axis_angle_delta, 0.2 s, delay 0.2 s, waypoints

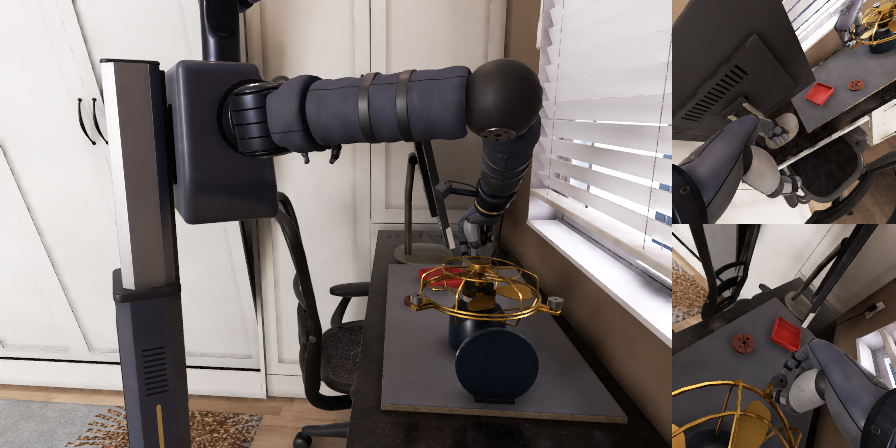R 534 -179 143, -1 0 -100, 37 93 0, 8, tips 13 30 124, 15 63 125, 7 44 64, -10 41 57, -21 41 51. L 410 321 326, -1 0 -100, -87 49 0, 56, tips 15 -11 125, 24 -82 125, 6 -82 125, -10 -40 66, -22 -39 59. Base. Camera -117 -932 454, 41 88 -23, 91 -42 -2

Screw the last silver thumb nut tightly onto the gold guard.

right position: -0.1 0.0 0.0; rotation: -0.01 0.00 -1.00 20.2; gripper: 0.0; thumb: 0.5 1.8 -0.6; index: 0.3 -1.7 -0.5; middle: 0.0 0.1 -0.1; ring: -0.1 0.2 -0.1; little: 0.0 0.1 0.0
left position: 0.0 0.1 0.0; rotation: 0.62 -0.64 0.45 0.3; gripper: 5.6; thumb: 0.0 0.0 0.0; index: 0.0 0.0 0.0; middle: 0.0 -0.1 0.0; ring: 0.0 -0.1 -0.1; little: 0.0 0.0 0.0
base: 0.0 0.0 0.0
